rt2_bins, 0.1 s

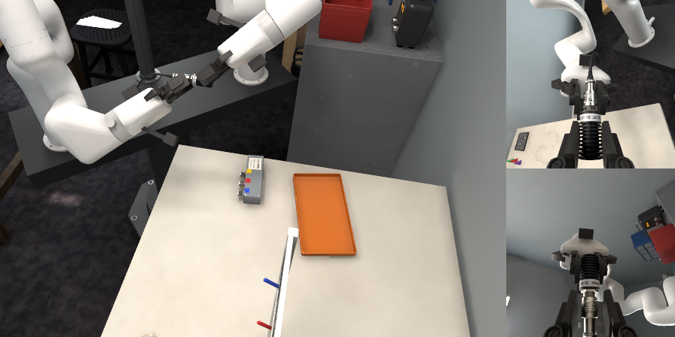R 382 -60 267, 9 90 42, -51 41 -76, 28. L 407 7 291, -12 -84 -53, -58 49 -65, 24. Camera 1081 -305 856, -53 35 -77, 51 86 4

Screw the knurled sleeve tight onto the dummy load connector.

0 128 128 130 103 97 130 168 128 128 128 128 128 128 254
